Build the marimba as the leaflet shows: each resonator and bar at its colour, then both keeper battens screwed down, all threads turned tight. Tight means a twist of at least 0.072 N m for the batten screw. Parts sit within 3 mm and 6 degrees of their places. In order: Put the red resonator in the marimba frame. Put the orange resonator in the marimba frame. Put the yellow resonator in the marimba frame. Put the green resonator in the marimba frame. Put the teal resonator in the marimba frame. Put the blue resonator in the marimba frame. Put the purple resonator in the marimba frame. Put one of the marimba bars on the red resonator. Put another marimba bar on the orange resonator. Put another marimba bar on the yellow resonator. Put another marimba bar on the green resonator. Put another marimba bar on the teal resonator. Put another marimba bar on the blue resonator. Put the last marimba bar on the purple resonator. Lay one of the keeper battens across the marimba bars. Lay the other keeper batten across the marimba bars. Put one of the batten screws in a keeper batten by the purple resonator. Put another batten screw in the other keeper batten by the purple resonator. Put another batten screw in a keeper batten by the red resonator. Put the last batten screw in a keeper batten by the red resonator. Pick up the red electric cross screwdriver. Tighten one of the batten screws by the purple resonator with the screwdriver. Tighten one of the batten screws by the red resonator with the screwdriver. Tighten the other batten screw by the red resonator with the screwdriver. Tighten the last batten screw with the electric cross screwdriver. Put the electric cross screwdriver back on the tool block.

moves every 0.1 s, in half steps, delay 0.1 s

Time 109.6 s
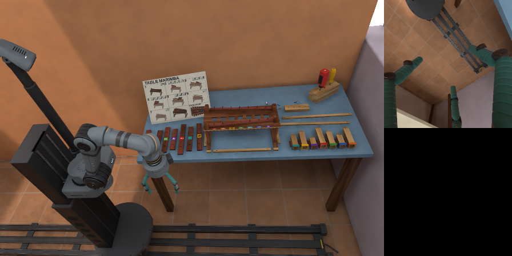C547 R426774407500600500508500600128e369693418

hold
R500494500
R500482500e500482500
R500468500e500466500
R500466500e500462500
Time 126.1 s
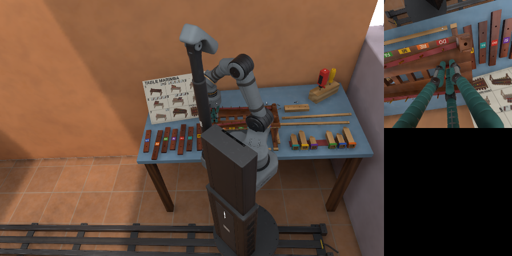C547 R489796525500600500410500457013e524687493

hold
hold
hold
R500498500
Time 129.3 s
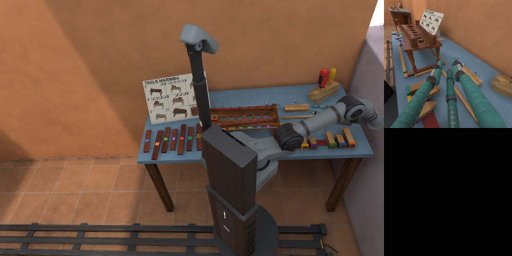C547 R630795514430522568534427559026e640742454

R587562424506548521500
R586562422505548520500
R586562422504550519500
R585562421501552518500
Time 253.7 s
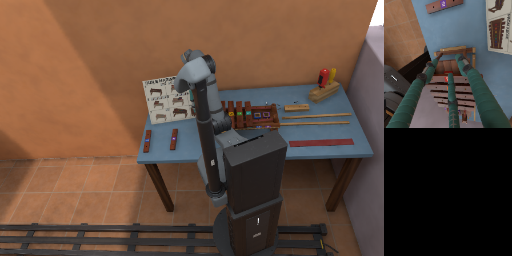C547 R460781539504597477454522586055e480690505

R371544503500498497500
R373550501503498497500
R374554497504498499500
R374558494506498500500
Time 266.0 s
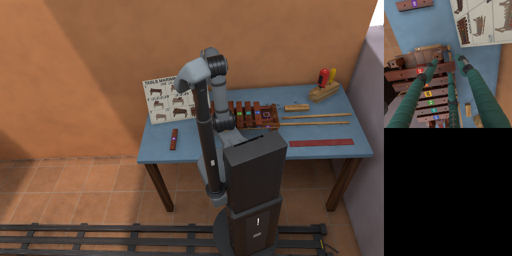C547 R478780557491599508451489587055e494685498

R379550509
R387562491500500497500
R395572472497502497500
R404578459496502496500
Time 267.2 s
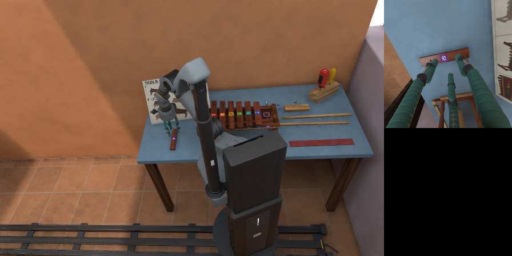C547 R419825534501600500456500590055e444707506

R490540490
R500526500
hold
hold
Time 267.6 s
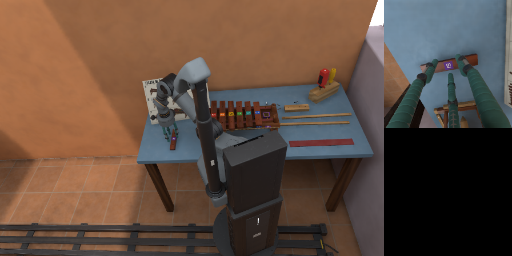C547 R417831533500600500456500590055e442710507

hold
R500500500
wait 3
R500506500
R501514501
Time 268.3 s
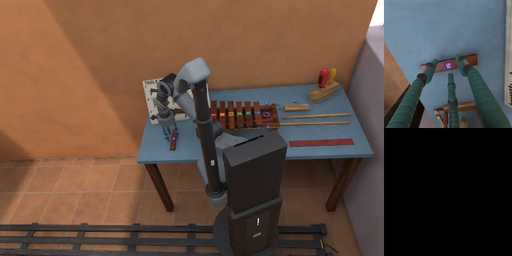C547 R418831533500600500456500590055e441711507

R501518501
R501518501
R500516500
R500514500
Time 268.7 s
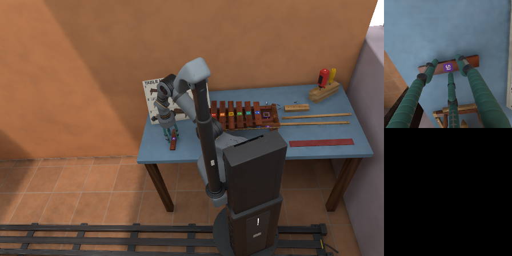C547 R418835533500600500456500590055e440713509

hold
R500502500
hold
hold
hold
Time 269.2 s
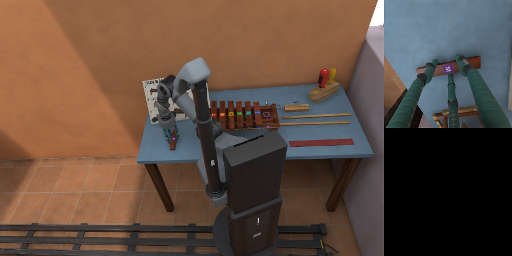C547 R418837533500600500456500590055e440714509

R500500500499500501460
R500500500499500501460
R500500500500500500460
R500500500500500500460
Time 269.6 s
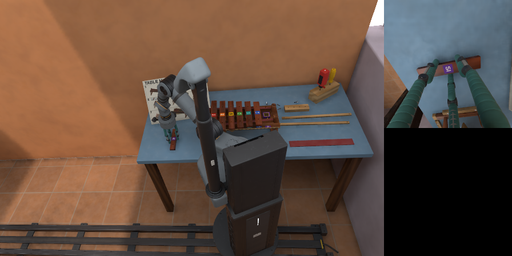C547 R418837533499600500456500590050e440714509

R500500500500500500490
R500500500500500500490
R500500500500500500490
hold
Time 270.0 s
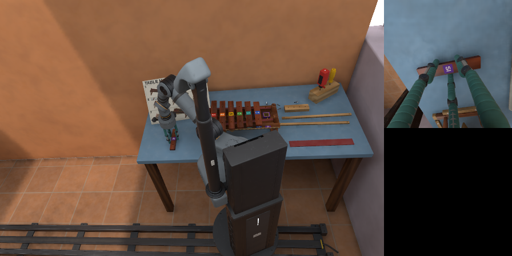C547 R418837533499600500456500590048e440714509

R500496500
R503478500
R510456502
R534428510496500498500
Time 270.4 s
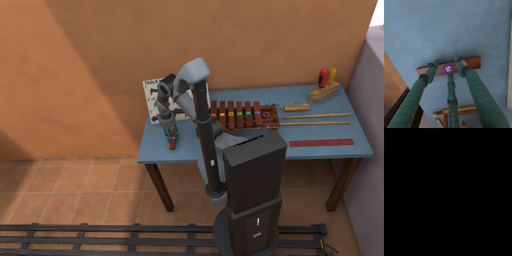C547 R418832533499600500456499590048e442710508

R558406515493500496500
R573394517492500497500
R579390514492498497500
R580388513493498498500
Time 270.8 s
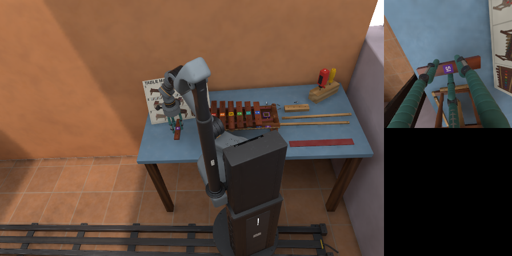C547 R433810536500600496456504590048e459696504

R583390513493498498500
R589396513494498500500
R596404512496500501500
R609416508496500501500
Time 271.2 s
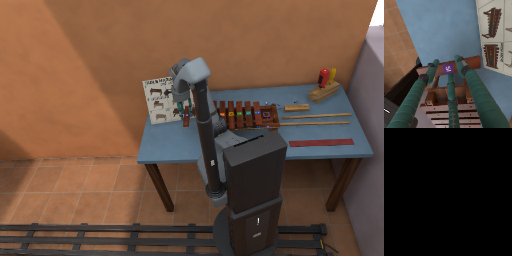C547 R452787538498600494455505589048e477687496

R619432504496500501500
R629452503496500501500
R634470500494500500500
R637486495494500500500
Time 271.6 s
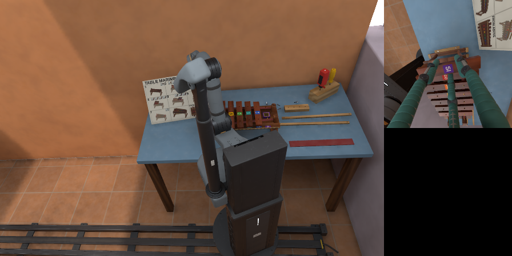C547 R478776538496600492455506589048e494683490

R640498492494502500500
R640502489
R641504486
R641506484501500499500
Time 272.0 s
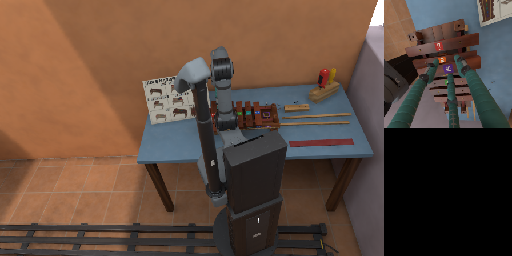C547 R508776535495599490455507589048e506683487

R639506482
R639504482506502497500
R638504481507502496500
R634504476509500495500
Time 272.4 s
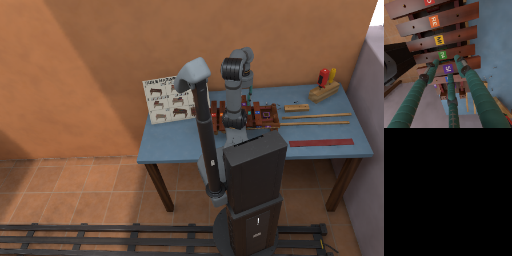C547 R538777530495600494456503590048e517683484

R624506474509500495500
R600514478509502495500
R571522483506502495500
R537528490503500494500
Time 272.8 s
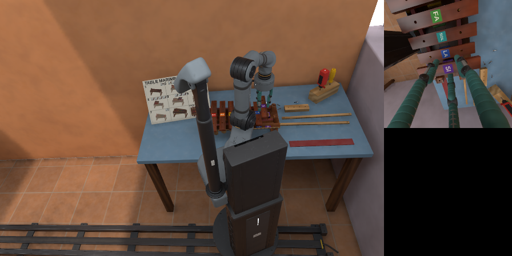C547 R559780524498600500457499590048e526683483

R511528498
R500518500
R499506501
hold
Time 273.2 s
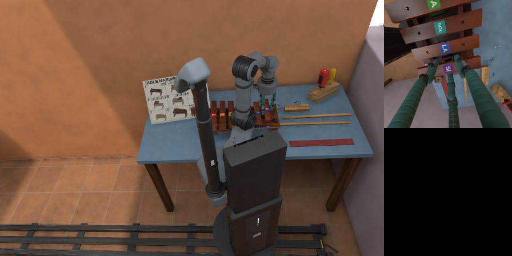C547 R561784524500600500456500590048e527683484

hold
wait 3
R500508500
R500516500499502501500
R501522501
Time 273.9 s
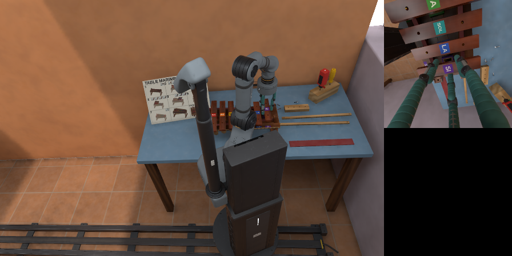C547 R561785524500600500457500590048e528683485

R500524500
R499520501
R497514500
hold
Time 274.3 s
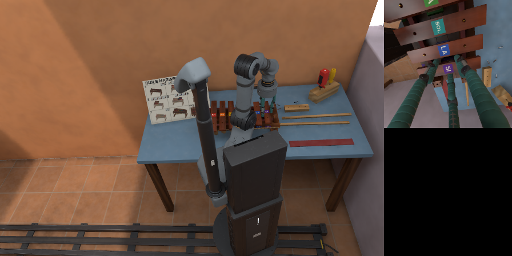C547 R561790524499600500457500590048e529683488

R500502500
hold
hold
R500500500500500500510
R500500500500500500506
